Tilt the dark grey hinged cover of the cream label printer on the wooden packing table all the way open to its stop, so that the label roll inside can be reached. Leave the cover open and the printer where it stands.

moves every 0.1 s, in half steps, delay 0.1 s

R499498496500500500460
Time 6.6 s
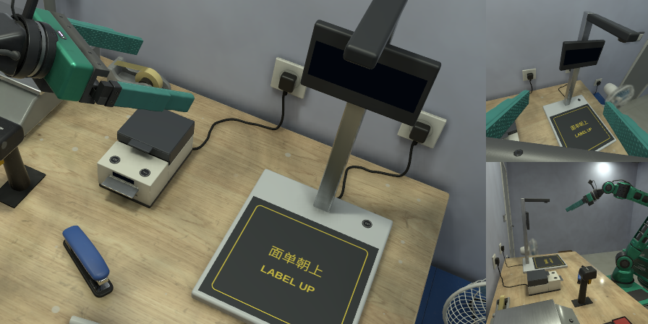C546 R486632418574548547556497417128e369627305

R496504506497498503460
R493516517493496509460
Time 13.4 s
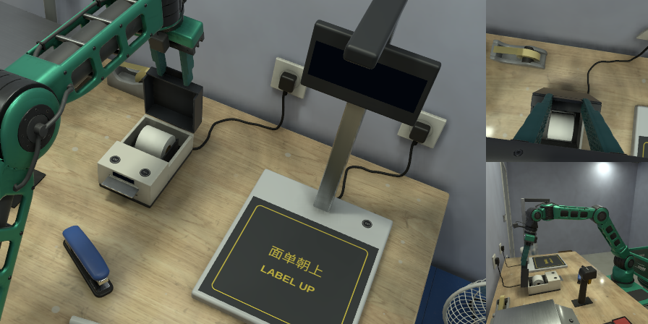C546 R488706509512596525591500458050e438639395

R515510535
R513510529
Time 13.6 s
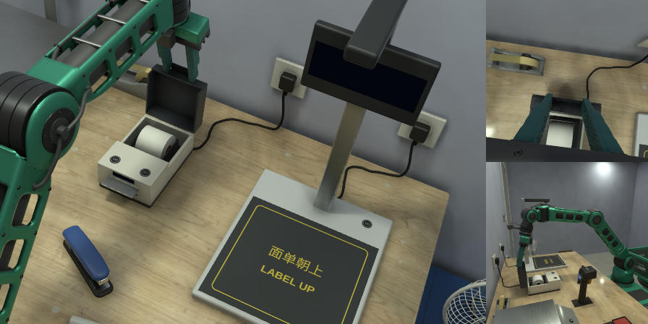C546 R490707513511596524591500458050e443644401

R509508520
R503504509
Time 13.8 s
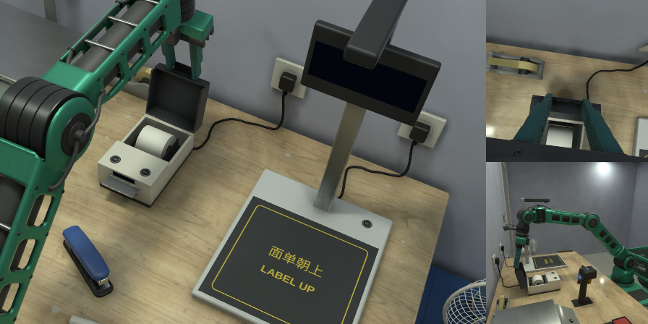C546 R492709517511597523591500459050e446648404

hold
hold
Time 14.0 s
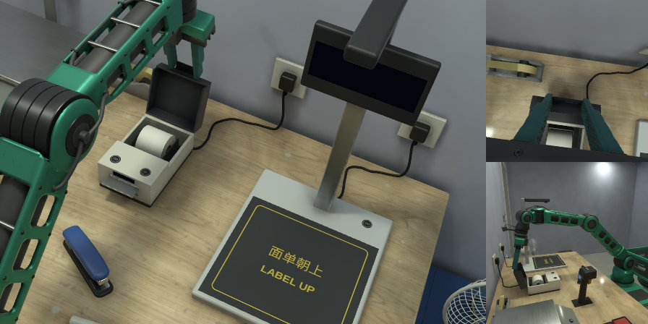C546 R492709518511597524591500458050e447649405

R499500496500500500500
hold
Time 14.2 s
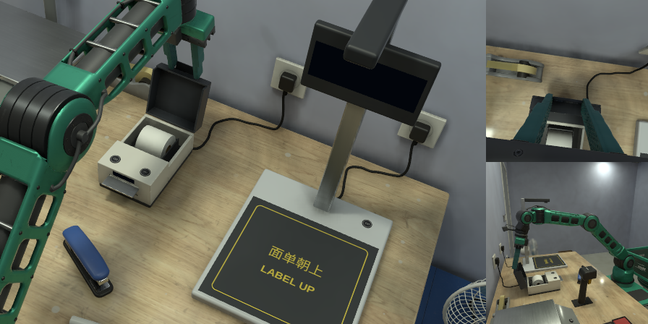C546 R492709518511596524591500458050e446649405

hold
hold
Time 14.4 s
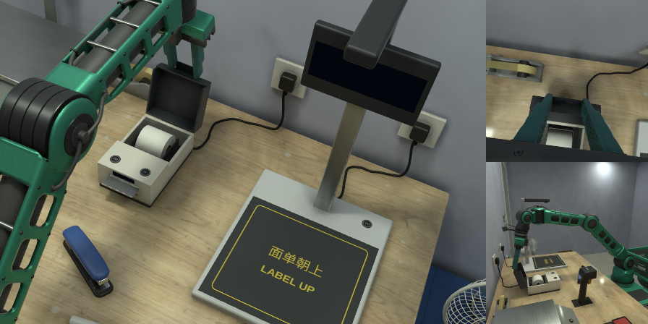C546 R492709518511597524591500458050e447649405

hold
R499500496502500499512
hold
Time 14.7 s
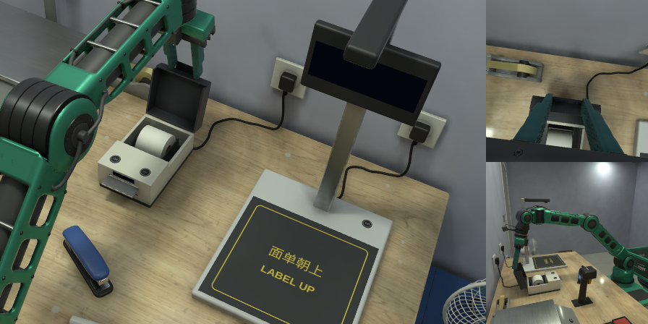C546 R492709518511596524591500458050e447649405

R499500496500500500500
hold
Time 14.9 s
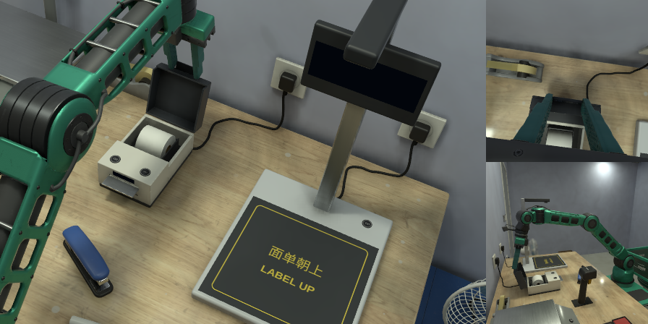C546 R492709518511596524591500458060e446649405

hold
hold
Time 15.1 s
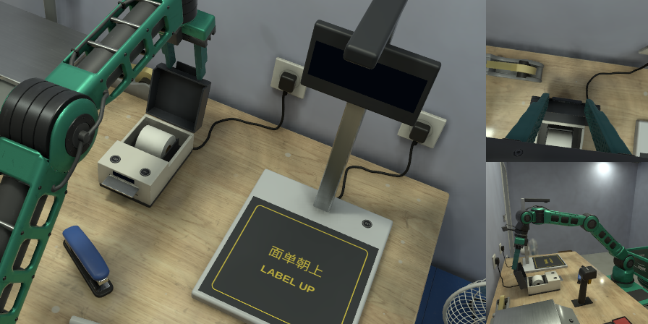C546 R493709518511597524591500458062e447649405

R495490493502500499528
R492472490506500498500
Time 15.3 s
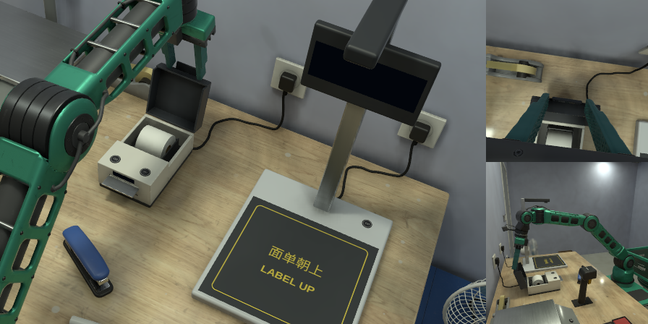C546 R493709518511596524591500458076e447649405

R489450481e508510505
R482432468505498496500e502496495
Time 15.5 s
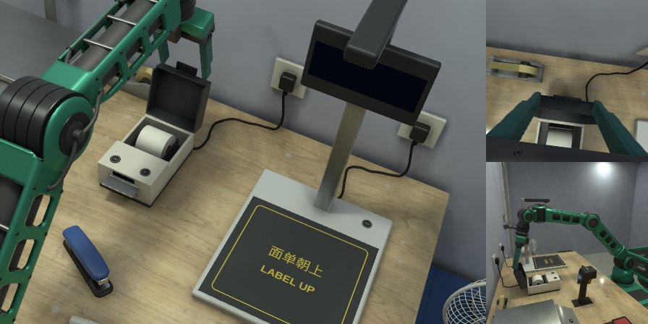C546 R492706517512596526591500458090e446647403

R476424451505498496500
R469422439506500498500
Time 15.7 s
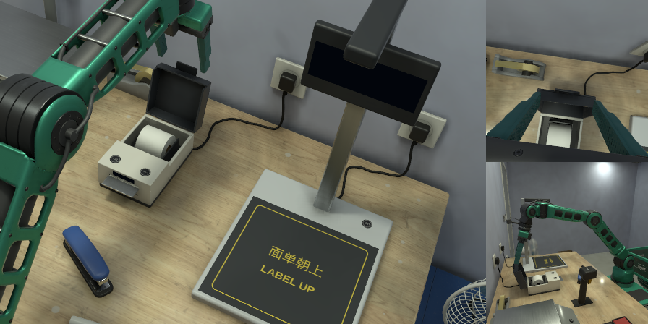C546 R490698513513595528591500459090e444644400

R469436431506500498500
R465446426
